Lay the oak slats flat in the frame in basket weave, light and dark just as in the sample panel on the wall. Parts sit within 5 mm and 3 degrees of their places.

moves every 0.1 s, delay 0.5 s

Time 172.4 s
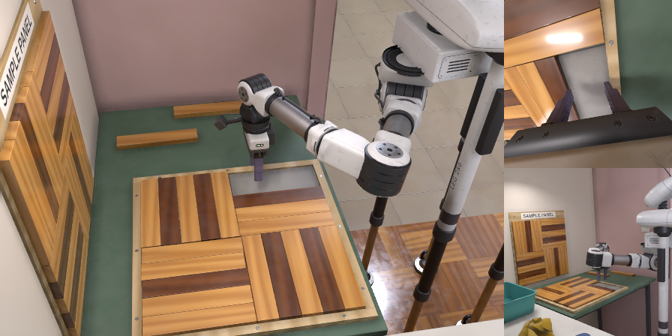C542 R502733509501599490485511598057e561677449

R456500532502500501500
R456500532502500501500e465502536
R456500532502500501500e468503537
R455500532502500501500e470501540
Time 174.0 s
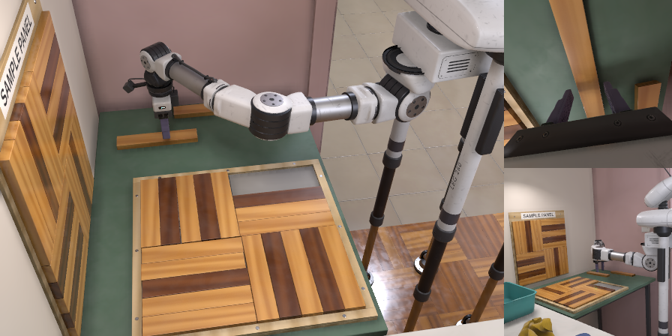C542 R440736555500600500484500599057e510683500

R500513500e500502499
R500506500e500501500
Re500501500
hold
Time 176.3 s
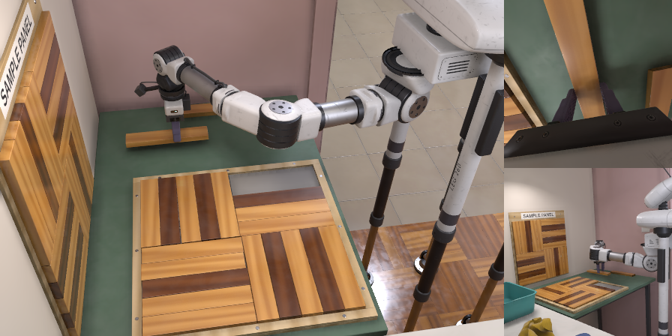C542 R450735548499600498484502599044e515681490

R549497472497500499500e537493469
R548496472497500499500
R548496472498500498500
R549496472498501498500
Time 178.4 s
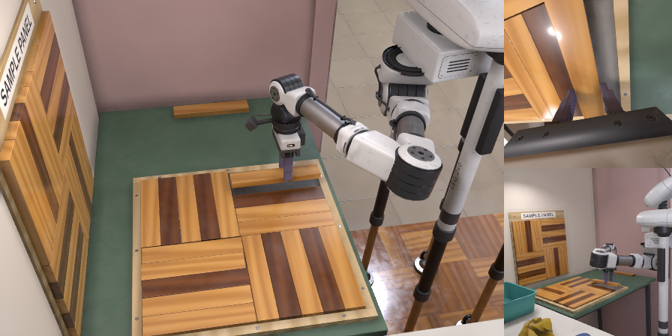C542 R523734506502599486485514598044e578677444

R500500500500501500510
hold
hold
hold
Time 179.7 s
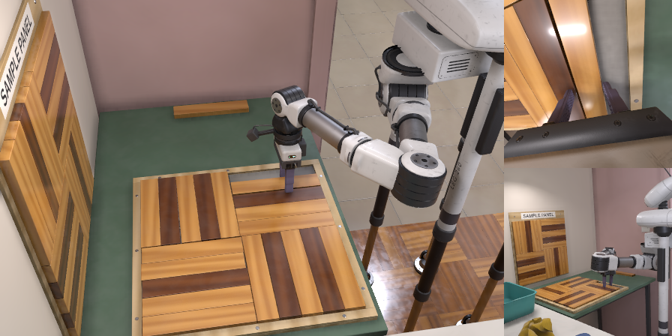C542 R523739503501599485486515598054e581680443

R475493548502500500500e442491518
R473498551503500500500e440497523
R473500552503500500500e442498527
R473500551503500501500e446499531
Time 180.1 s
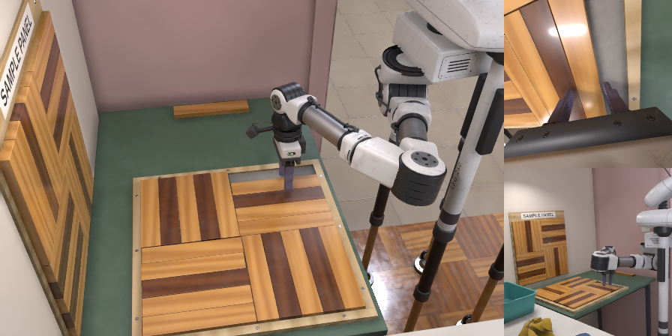C542 R522736504501599485486515598054e579678444

R473500551503500501500e450498534
R473501551503500501500
R473501551503500501500
R472500551
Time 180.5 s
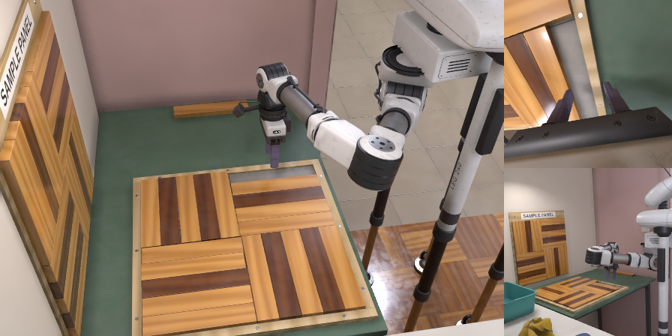C542 R513733522502599488486512598057e557674451

R472500551502500501500e463502542
R473500551503500501500e468501542
R473500550503500501500e472502542
R473500550503500501500e474503545
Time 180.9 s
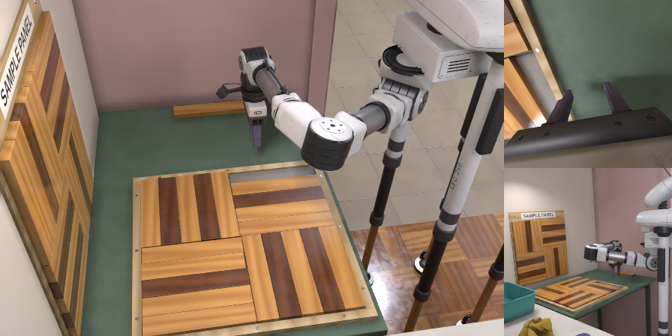C542 R502733544501600492486508599057e535674466

R474502549503500501500e477504545
R476503546503500501500e481505542
R481506534e487506532
R487509521e492506521
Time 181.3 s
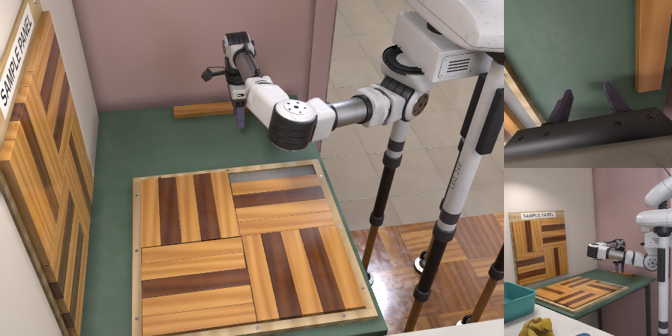C542 R492733562501600494485506599057e520675483

R494507509501500500500
R498503503
R500500500
hold
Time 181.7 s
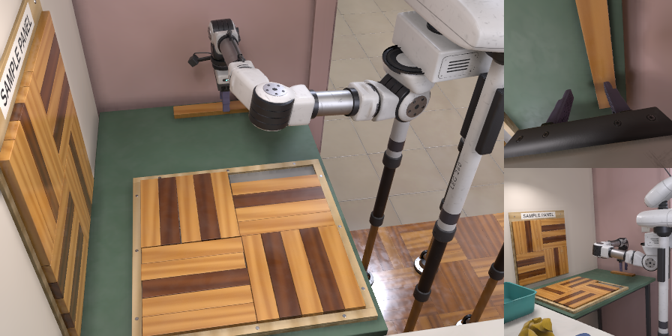C542 R480734585500600499485501599057e510676502

R500501500
R500509500
R500516499
R500515499
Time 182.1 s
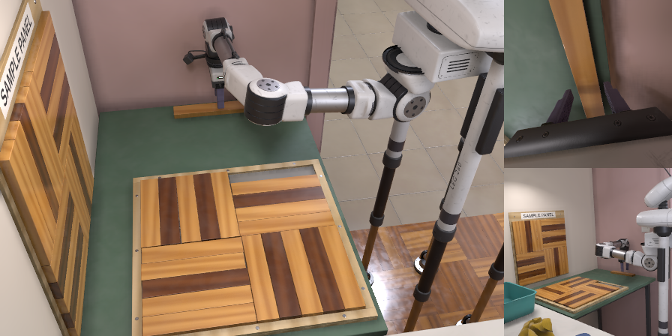C542 R476737591500600500485500599057e508678508

R500509499
R500504500500500501500
hold
hold
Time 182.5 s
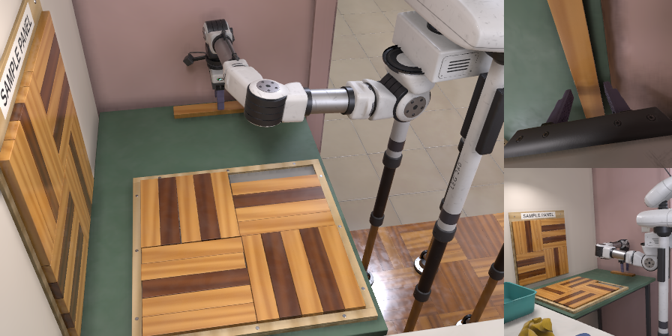C542 R476739591500600500485500599057e508679508

R500500500500500500478
hold
hold
hold
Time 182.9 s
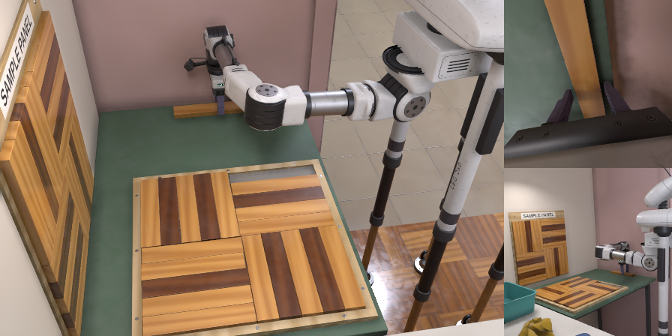C542 R476742591499600500485500599057e508682507

hold
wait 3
R502492497
R505484491
R513481478499500500500e509486479
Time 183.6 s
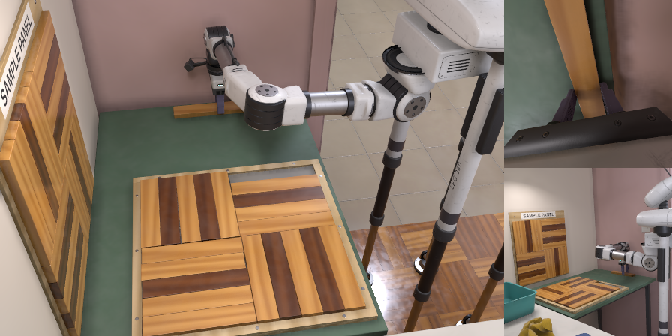C542 R476742591499600500485500599044e508682507

R521484465498500499500e514487468
R527489456497500499500e519489460
R529493452497500499500e523491457
R529496451497500499500e526493457
R529496451497500499500e529495457
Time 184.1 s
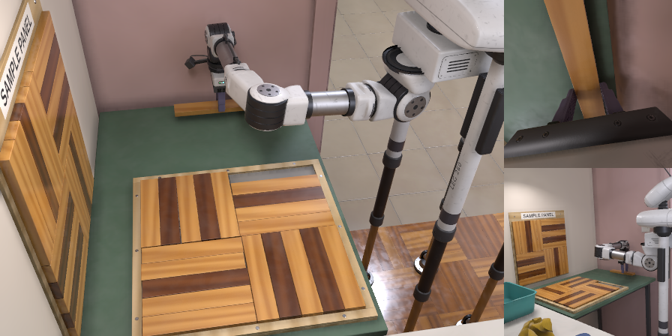C542 R478738589499600500485500599044e508680505

R530496451497500499500e532496458
R530495451497500499500e535496460
R530496452497500499500e538497461
R529496452497500499500e542496462
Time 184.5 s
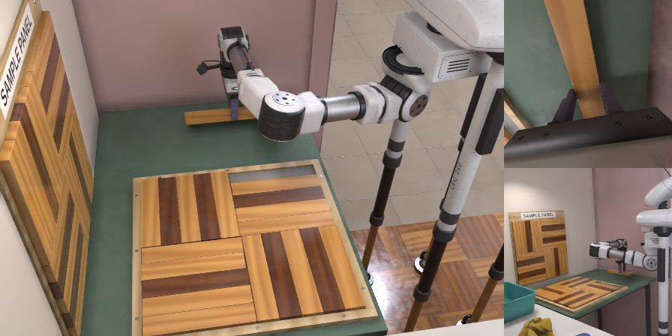C542 R489734570500600496485504599044e516675490

R529496451497500499500e545497465
R529496451497500499500e549498467
R529497453497500499500e551499470
R527499456497500499500
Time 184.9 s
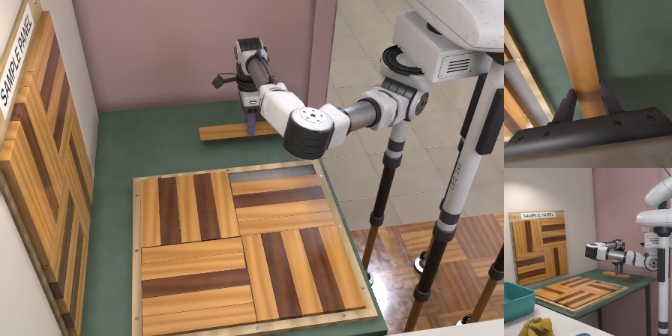C542 R501733550500600493485507599044e529674472

R520503467
R512507479
R506506490
R502502497499500500500
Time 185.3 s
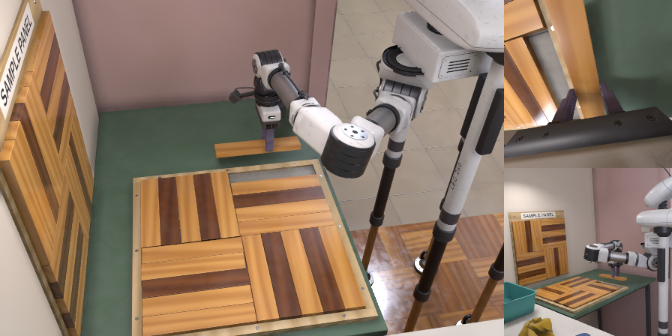C542 R513731530501599489485511598044e548673457

hold
hold
R500501495501500500500
R501503492
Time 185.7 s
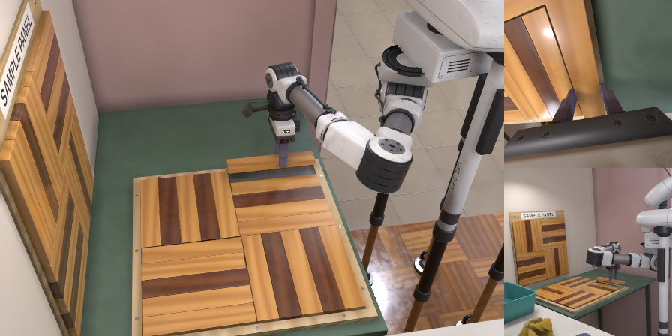C542 R520732518502599487485513598044e564674448

R501505493
R501506497
R500508499
R500511500
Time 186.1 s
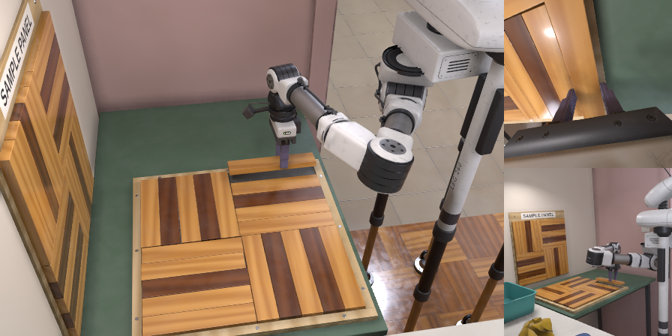C542 R521733518502599486486514598044e565675448

R500511500
R500508500
R500504500
hold
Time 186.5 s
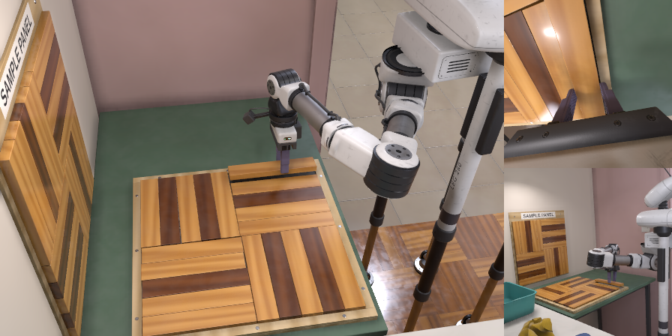C542 R521735515502599487486513598044e568677447

hold
R500500500500500500510
hold
hold
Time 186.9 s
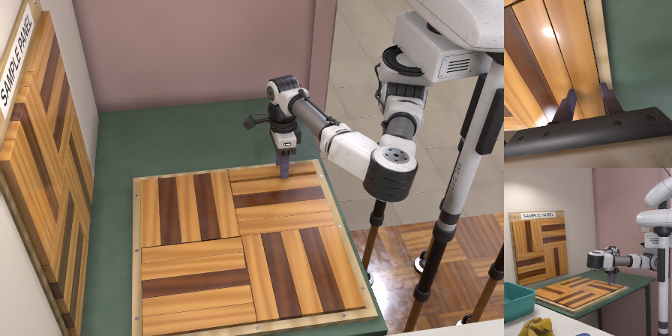C542 R521739515502599487486513598044e568679447

hold
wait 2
R500499500
R500494500
R501486500501500500500
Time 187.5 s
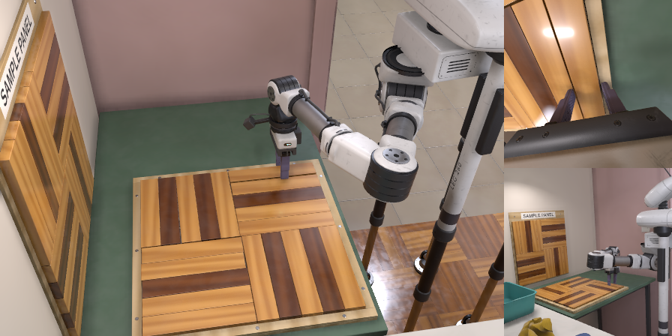C542 R521739515501599487485513598054e568679447

R502474501e505488500
R504465501502500500526e508483501
R507458502503500500500e512484499
R510456503505500500500e516485499
R512458504506500501500e523475501
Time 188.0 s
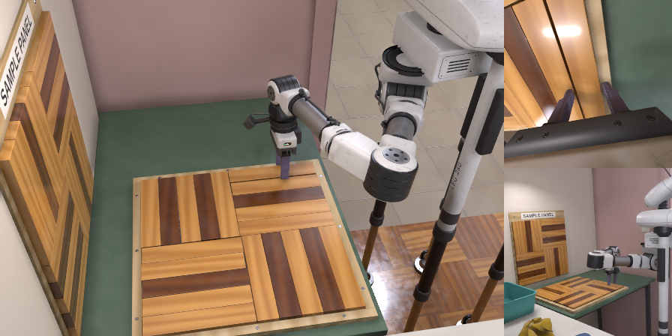C542 R521738515501599487485513598054e568679447

R512462504506500501500e526474501
R510471503505500501500
R507481502504500500500
R503491501
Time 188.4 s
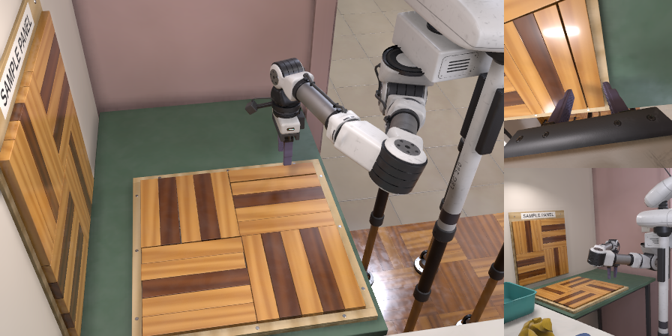C542 R522727515501599489485511598054e571673447

hold
hold
hold
hold
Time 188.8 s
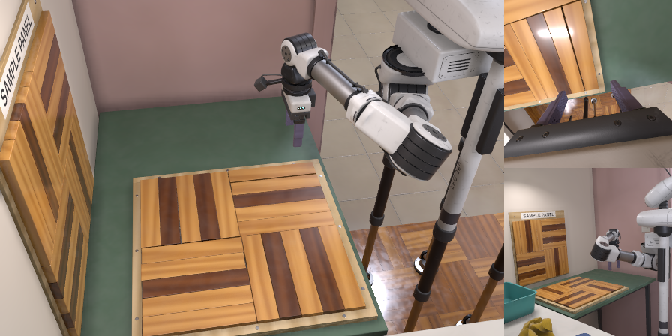C542 R527710517500600497485503599080e580665447

hold
hold
hold
hold
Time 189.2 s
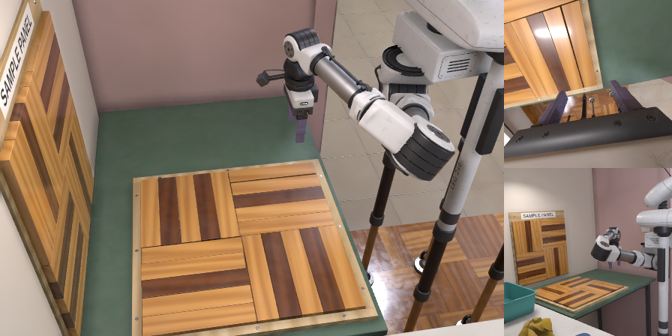C542 R528707517500600499485501599080e581665447

hold
hold
hold
hold
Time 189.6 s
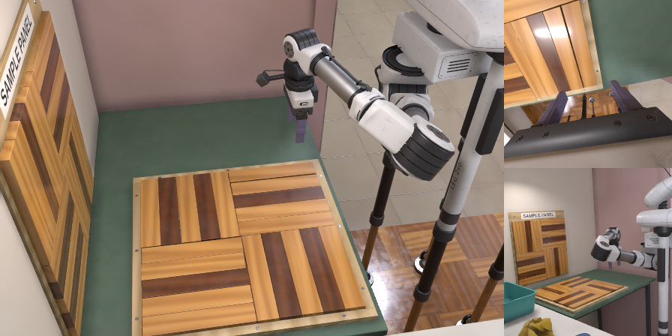C542 R528707517500600499485501599080e581665447

hold
hold
hold
hold
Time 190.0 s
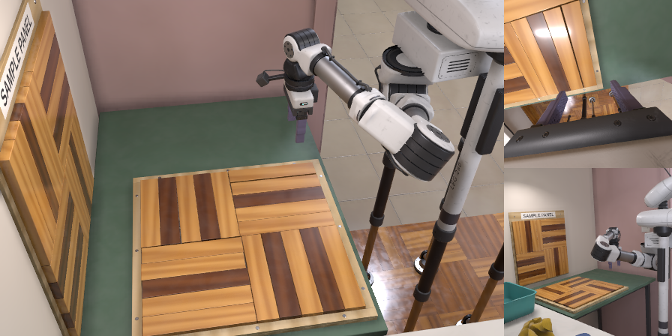C542 R528707517500600499485501599080e581665447

done
